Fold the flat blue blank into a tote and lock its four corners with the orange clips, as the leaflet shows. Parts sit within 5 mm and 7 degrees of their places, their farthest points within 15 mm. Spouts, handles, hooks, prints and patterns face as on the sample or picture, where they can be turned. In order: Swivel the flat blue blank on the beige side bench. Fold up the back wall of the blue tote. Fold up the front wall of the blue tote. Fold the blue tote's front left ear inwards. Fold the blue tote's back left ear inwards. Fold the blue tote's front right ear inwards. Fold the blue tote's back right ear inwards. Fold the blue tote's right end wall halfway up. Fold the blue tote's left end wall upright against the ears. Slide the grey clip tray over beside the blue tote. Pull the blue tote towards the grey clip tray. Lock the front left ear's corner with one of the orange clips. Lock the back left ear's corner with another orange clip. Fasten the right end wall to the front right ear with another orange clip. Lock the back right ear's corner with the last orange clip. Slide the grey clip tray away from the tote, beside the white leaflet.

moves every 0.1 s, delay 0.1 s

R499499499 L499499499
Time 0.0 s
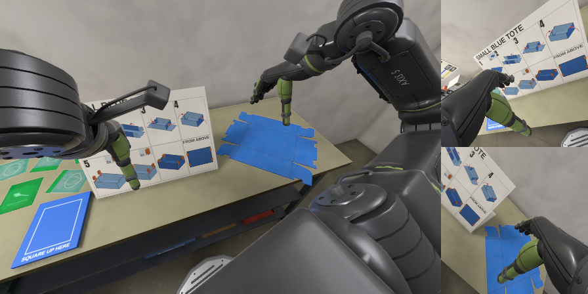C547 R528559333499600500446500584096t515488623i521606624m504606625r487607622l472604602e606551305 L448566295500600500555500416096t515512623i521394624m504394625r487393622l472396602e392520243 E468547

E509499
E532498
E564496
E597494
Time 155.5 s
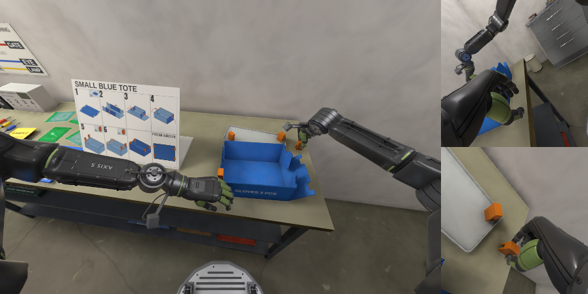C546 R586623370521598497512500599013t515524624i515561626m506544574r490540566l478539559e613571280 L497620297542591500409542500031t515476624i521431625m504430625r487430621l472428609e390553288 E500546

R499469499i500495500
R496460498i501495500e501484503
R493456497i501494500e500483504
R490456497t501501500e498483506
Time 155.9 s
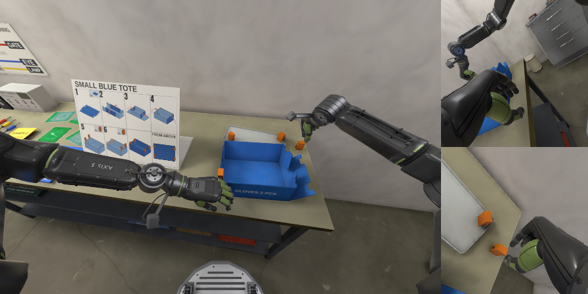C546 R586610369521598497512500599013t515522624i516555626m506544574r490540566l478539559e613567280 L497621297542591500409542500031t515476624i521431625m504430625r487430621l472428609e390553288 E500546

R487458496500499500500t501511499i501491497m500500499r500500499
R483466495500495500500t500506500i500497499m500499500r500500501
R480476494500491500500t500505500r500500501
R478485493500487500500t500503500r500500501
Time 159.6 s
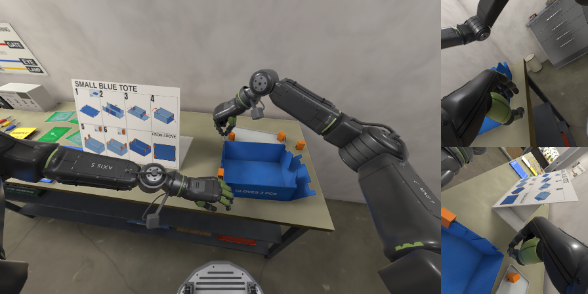C546 R500596354500599510400500508000t515540624i517551625m506544568r490541561l478540555e581565304 L497621297542591500409542500031t515476624i521431625m504430625r487430621l472428609e390553288 E500546

R502500499
hold
hold
hold
R513499501500507499500t500501499i500500501
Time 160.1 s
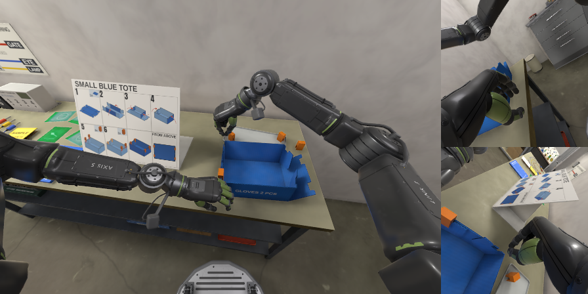C546 R501597354500599510400500508000t515540624i517551625m506544568r490541561l478540555e581565304 L497621297542591500409542500031t515476624i521431625m504430625r487430621l472428609e390553288 E500546

R527499503501515499500t500489501i499512502m500500502r500500502l501500502
R533500504501518499500t500476501i498526502m500500505r500501503l501499504
R532501504501518499500t500473501i498527500m500500505r500501503
R531500504501518499500t500481500i499520499m500500502r500500502l500500502
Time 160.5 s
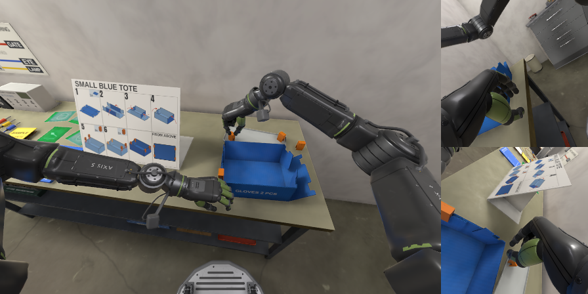C546 R510597356504599511403501526008t515530625i516562627m506544571r490541563l479539557e589565301 L497620297542591500409542500031t515476624i521431625m504430625r487430621l472428609e390553288 E500546

R530500504500517499500t500492499m500500502l500500501e521494488
R530500504500517499500i500503499r500499501e518495489
R530500504501518499500r500499501e516498489
R531500504501518499500e515498489
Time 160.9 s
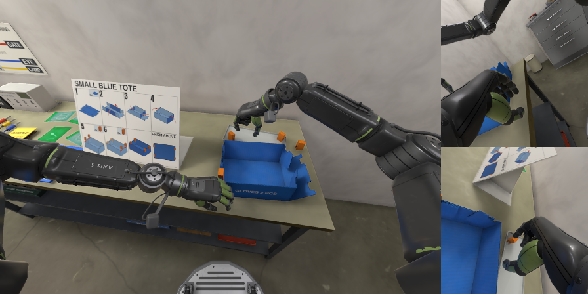C546 R523597358508599510414502550035t515513624i515582626m506544574r490541565l479539559e598563296 L497620297542591500409542500031t515476624i521431625m504430625r487430621l472428609e390553288 E500546

R531500504501517499500i500499500r500500501
R530500504501517499500t500501501
R530500505500518498500
R530500505500518498500t500501500
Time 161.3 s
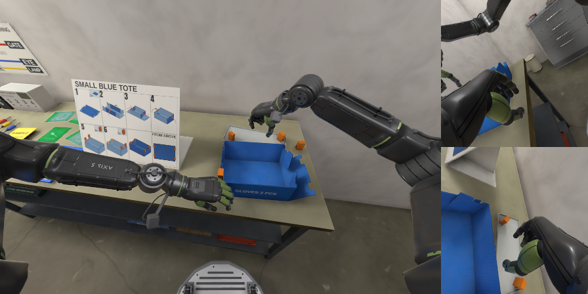C546 R536598361512599509430502572035t515512624i515581626m506544575r490540566l479539559e604563290 L497621297542591500409542500031t515476624i521431625m504430625r487430621l472428609e390553288 E500546

R530500505501517499500
R531501504501517499500
R530500504501518499500
R530500504501518498500
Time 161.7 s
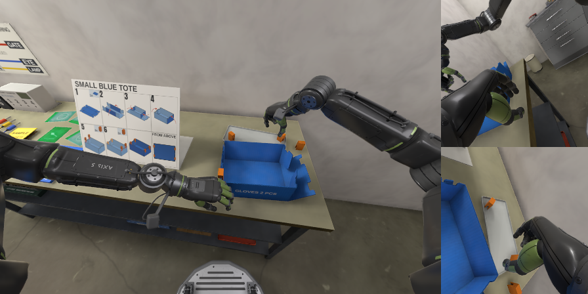C546 R550598363515599506452502587034t515514624i515580626m506544575r490541566l479539559e609562287 L497621297542591500409542500031t515476624i521431625m504430625r487430621l472428609e390553288 E500546

R530500505501518498500
R530502505500518499500
R530505505500517499500e504497496
R530508504501515499500
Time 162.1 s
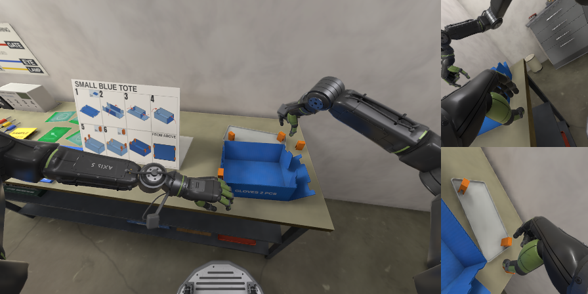C546 R563599366518598502477502597034t515514624i515580626m506544575r490541566l479539559e611562284 L497621297542591500409542500031t515476624i521431625m504430625r487430621l472428609e390553288 E500546

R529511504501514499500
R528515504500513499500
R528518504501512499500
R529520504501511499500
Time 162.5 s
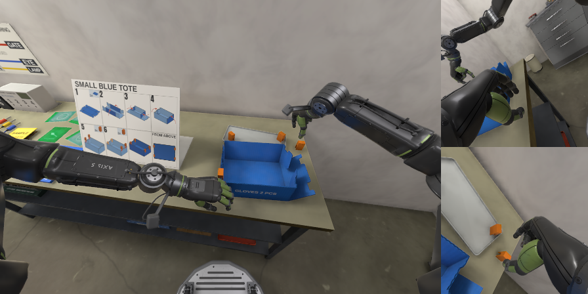C546 R576604368519598499499501600034t515513624i515580626m506544575r490541566l479539559e613563282 L497620297542591500409542500031t515476624i521431625m504430625r487430621l472428609e390553288 E500546

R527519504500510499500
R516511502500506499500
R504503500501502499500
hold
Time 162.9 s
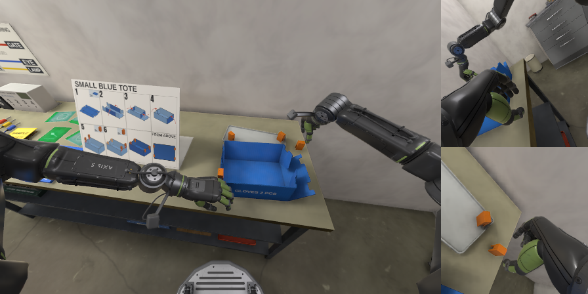C546 R587612370520598497513501599034t515513624i515580626m506544575r490541566l479539559e613566281 L497621297542591500409542500031t515476624i521431625m504430625r487430621l472428609e389553288 E500546

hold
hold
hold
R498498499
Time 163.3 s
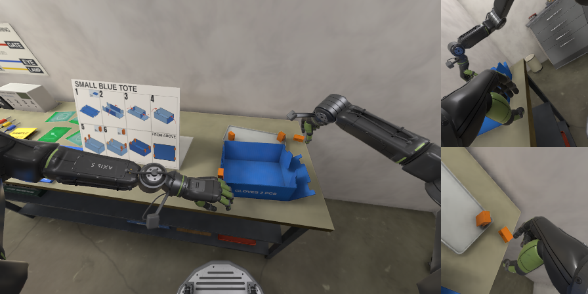C546 R587612370521598497513500599034t515513624i515580626m506544575r490541566l479539559e614566281 L497620297542591500409542500031t515476624i521431625m504430625r487430621l472428609e390553288 E500546

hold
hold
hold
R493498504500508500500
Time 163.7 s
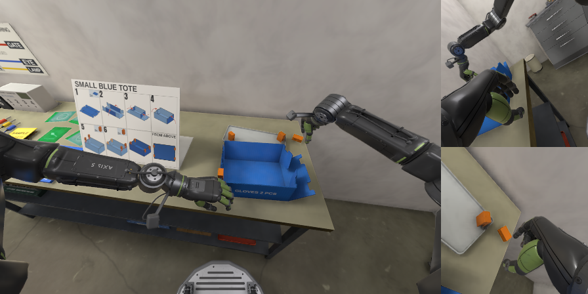C546 R587612370521598497513500599034t515513624i515580626m506544575r490541566l479539559e613566281 L497621297542591500409542500031t515476624i521431625m504430625r487430621l472428609e390553288 E500546

R488498509500516500500
R485499511499519500500
R486499510499519500500
R486498509500519500500
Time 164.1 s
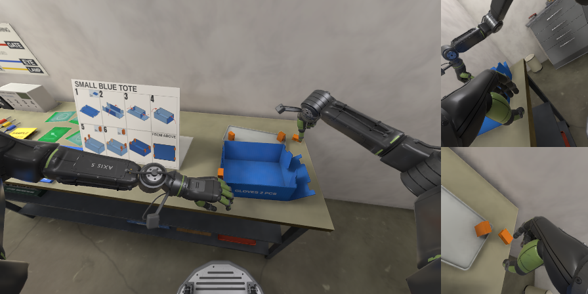C546 R582612373519598492535501594034t515513624i515580626m506544575r490541566l479539559e607567287 L497621297542591500409542500031t515476624i521431625m504430625r487430621l472428609e390553288 E500546

R486497509500519499500e473497521
R486498510500519499500e470497521
R487498510500519500500e468497521
R487499510500518500500
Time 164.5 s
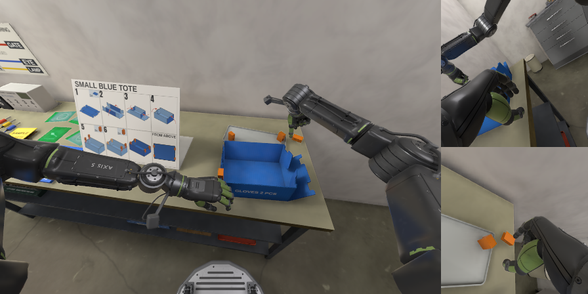C546 R576612378516598487560501580034t515513624i515580626m506544575r490541566l479539559e595566297 L497621297542591500409542500031t515476624i521431625m504430625r487430621l472428609e390553288 E500546

R487499510500518499500
R486498509500519499500
R487498509500518500500
R492499505500511500500
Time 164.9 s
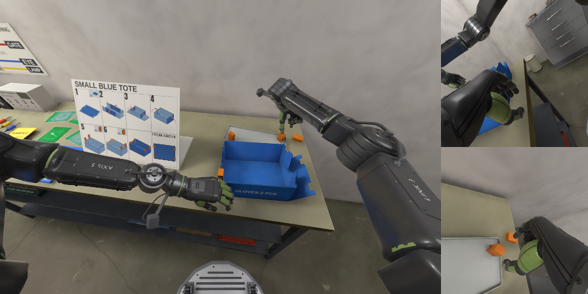C546 R570612382513598483580500560034t515513624i515580626m506544575r490541566l479539559e580565304 L497621297542591500409542500031t515476624i521431625m504430625r487430621l472428609e390553288 E500546

hold
R502498498501500500500
hold
R501499499
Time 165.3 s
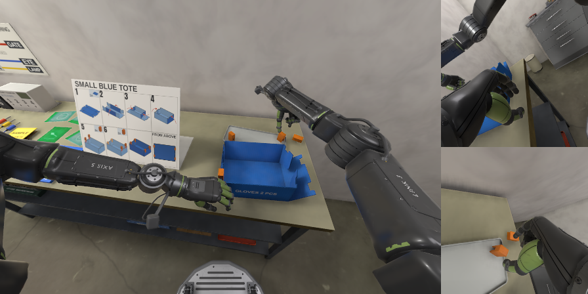C546 R569611383511598482584500555034t515513624i515580626m506544575r490541566l479539559e573564307 L497621297542591500409542500031t515476624i521431625m504430625r487430621l472428609e390553288 E500546

hold
hold
R500508497t500505500i500495500
R500517496
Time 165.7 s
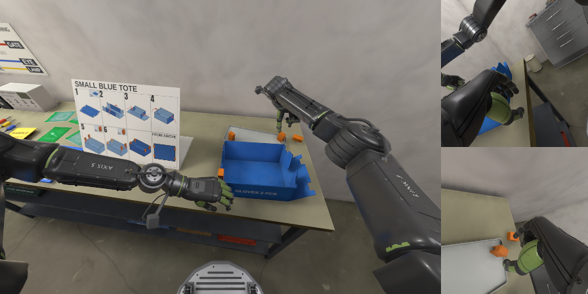C546 R569612383511598482584500555034t515514624i515580626m506544575r490541566l479539559e573564306 L497621297542591500409542500031t515476624i521431625m504430625r487430621l472428609e390553287 E500546

R501519496i500495500
R500515497t500504500i500495500
R500513498i500494500
R500512499t500503500i500494500
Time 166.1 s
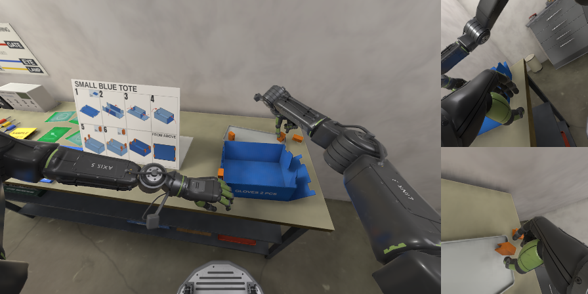C546 R569620382511598482584500555025t515519624i515574626m506544575r490541566l479539559e574568306 L497621297542591500409542500031t515476624i521431625m504430625r487430621l472428609e390553288 E500546

R500507499t500504500i500494500
Rt500504500i500494500
Rt500504500i500494500
Rt500504500i500494500
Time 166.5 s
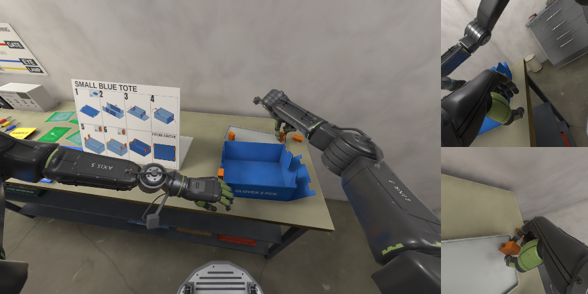C546 R569623382511598482584500555017t515523624i515566626m507544575r490541566l479539559e573570306 L497621297542591500409542500031t515476624i521431625m504430625r487430621l472428609e390553287 E500546

Rt500504500i500494500
Rt500504500i501494500
Rt500504500i501493500
Rt500504500i501493500
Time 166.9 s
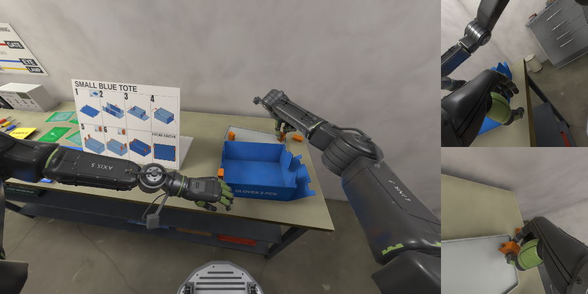C546 R569623382511598482584500555009t515528624i516559626m507544575r490541566l479539559e573570306 L497621297542591500409542500031t515476624i521431625m504430625r487430621l472428609e390553288 E500546

Rt500501500i500497499
Rt501513496i502487494m500500498r500500499l500500499
Rt502526491i504476488m500500497r500500497l500500497
R501499498t504534485i507469482l501500497
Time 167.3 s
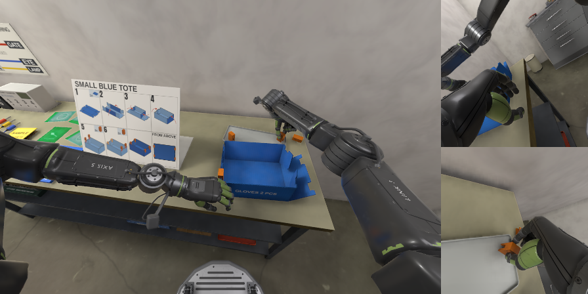C546 R569623382511598482584500555007t515529624i516556625m507544574r490541565l479539559e573570306 L497621297542591500409542500031t515476624i521431625m504430625r487430621l472428609e390553288 E500546

R501499498t504533486i506469483m500500497r500500497
Rm500500497r500500497l501501497
R500499499m500500497
Rm500500497r499500497
R500491499m500500497r499500497l500500498
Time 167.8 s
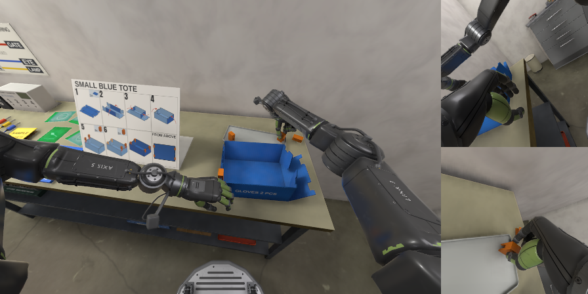C546 R569623382511598482584500555005t515530624i516556625m507544569r491540561l479540555e574570305 L497621297542591500409542500031t515476624i521431625m504430625r487430621l472428609e390553288 E500546

R500476499
R499463498m500500497r500501497l500500498
R496457496e502479503
R493456495e500477503
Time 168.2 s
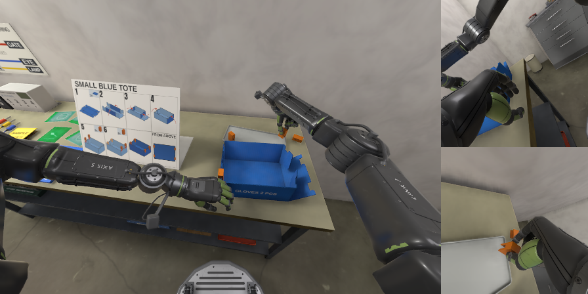C546 R569614382511598483584500555005t515530624i516556625m507544566r490540558l479540553e575566306 L497621297542591500409542500031t515476624i521431625m504430625r487430621l472428609e390553287 E500546

R491457494m500501498r500501499l500501499e498478503
R490465493500498500500
R489475492500493500500
R488483491499488500500m500500499r500501499l500501499
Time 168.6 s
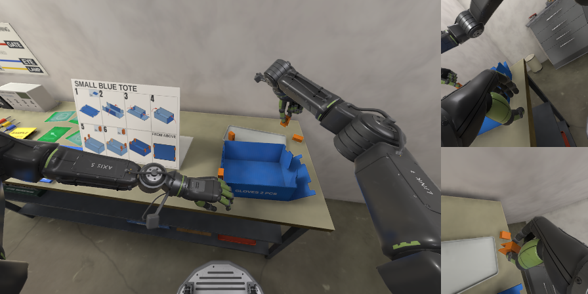C546 R565597380512598483583500556005t515530624i516556625m507545564r490542557l478541551e576557306 L497620297542591500409542500031t515476624i521431625m504430625r487430621l472428609e390553288 E500546

R488488491499484500500
R488491492500482500500
R487494492500481501500
R487496491500481501500
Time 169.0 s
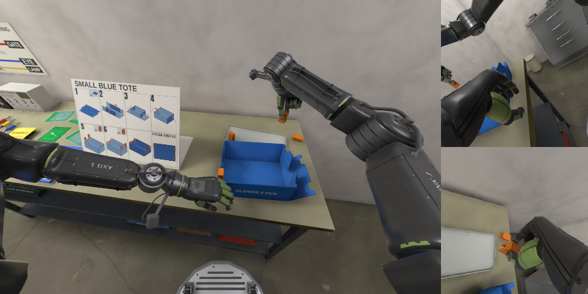C546 R560591377516598485569500573005t515530624i516556625m507545563r490543556l478542550e581556305 L497620297542591500409542500031t515476624i521431625m504430625r487430621l472428609e390553288 E500546

R487497491500481500500
R487498491500482500500
R487498491500482501500
R487499491500481501500e512499494
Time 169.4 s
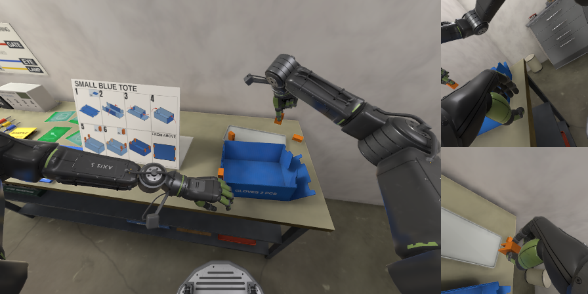C546 R555590374519598490545500589005t515530624i516556625m507545563r490543556l478542550e587558302 L497620297542591500409542500031t515476624i521431625m504430625r487430621l472428609e390553288 E500546

R487499491500481501500
R488499491500481500500
R487499491500481500500
R487498491500482501500
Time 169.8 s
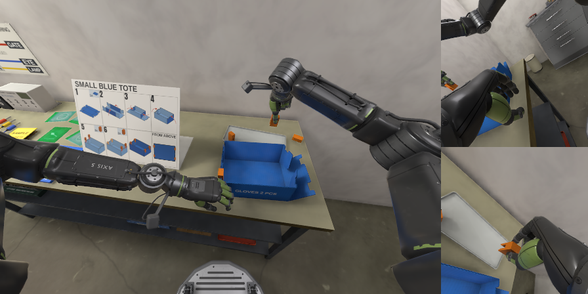C546 R549591370520598495518501598005t515530624i516556625m507545563r490543556l478542550e593558299 L497621297542591500409542500031t515476624i521431625m504430625r487430621l472428609e390553288 E500546

R487499491500482501500
R488500491500481501500
R488499491500481500500
R488498491500482500500
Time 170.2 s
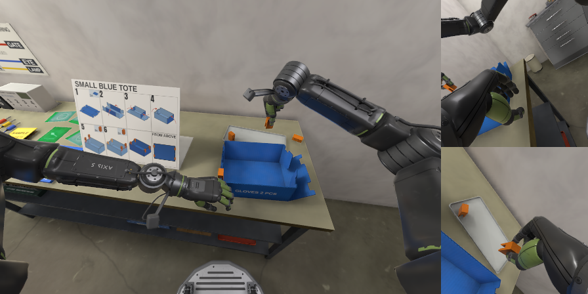C546 R543591367520598501490501599005t515530624i516556625m507545563r490543556l478542550e596560297 L497621297542591500409542500031t515476624i521431625m504430625r487430621l472428609e390553288 E500546

R487499491500482501500
R487499491500481501500
R488499491500481501500
R488499491500481501500t506532486e504500497
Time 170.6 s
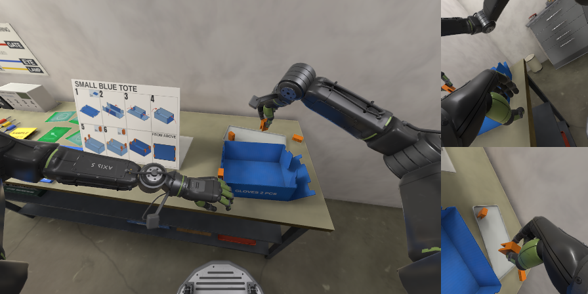C546 R538591364519598506463501593005t515530624i516556625m507545563r490543556l478542550e599561295 L497621297542591500409542500031t515476624i521431625m504430625r487430621l472428609e390553288 E500546

R488499491500482500500e503499498
R488499492501482500500e501501499
R487499492500481501500e501502499
R487498492500481501500
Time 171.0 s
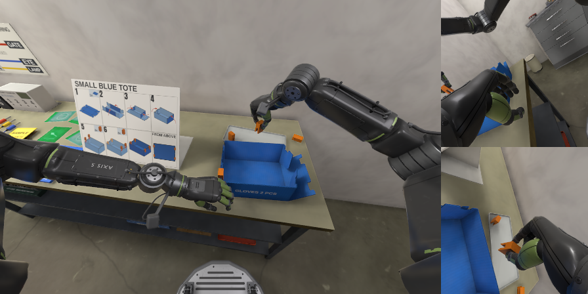C546 R533591360516598511438501579005t516530624i516556625m507545563r490543556l478542550e601561294 L497621297542591500409542500031t515476624i521431625m504430625r487430621l472428609e390553288 E500546

R488499491500482500500
R488499491500482500500
R488499491500481501500
R488499492500481501500
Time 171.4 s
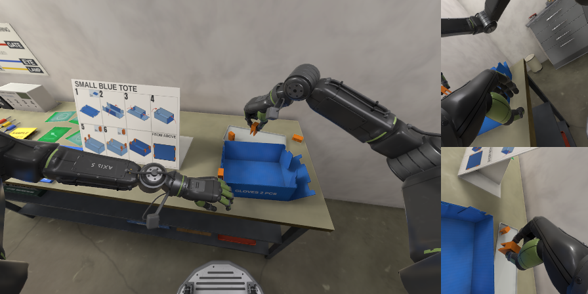C546 R527591357512598515419501558005t516530624i516556625m507545563r490543556l478542550e600562294 L497621297542591500409542500031t515476624i521431625m504430625r487430621l472428609e390553288 E500546

R487500492500481500500
R486500492500481500500
R485500493500482501500
R485501494500483501500
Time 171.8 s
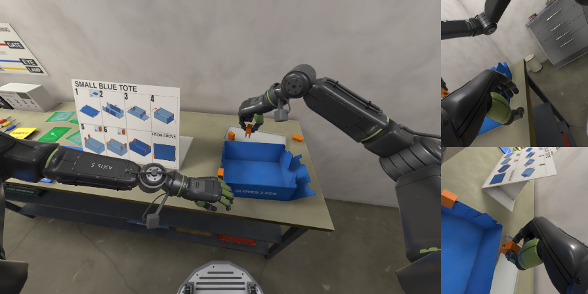C546 R521591354507598517405501532005t516530624i516556625m507545563r490543556l478542550e598564295 L497621297542591500409542500031t515476624i521431625m504430625r487430621l472428609e390553288 E500546

R483502495500483500500
R480503498499488500500
R476505500497494501500
R471508502495499501500
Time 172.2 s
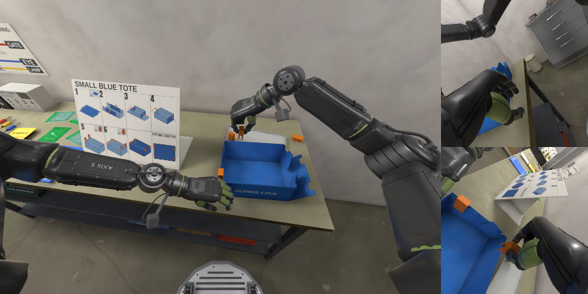C546 R514592352502599517400500510005t516530624i516556625m507545563r490543556l478542550e592565299 L497621297542591500409542500031t515476624i521431625m504430625r487430621l472428609e390553288 E500546

R468510505495500500500e472500513
R475508505497500500500e478497510
R488502502e489498505
Re497501501
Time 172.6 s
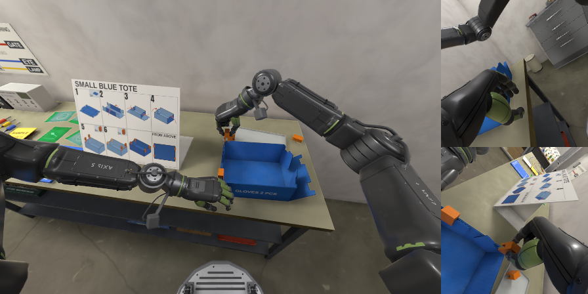C546 R501597354501599510400500508005t516530624i516556625m507545563r490543556l478542550e582566304 L497621297542591500409542500031t515476624i521431625m504430625r487430621l472428609e390553288 E500546

hold
hold
R500505498
R498510497499501500500
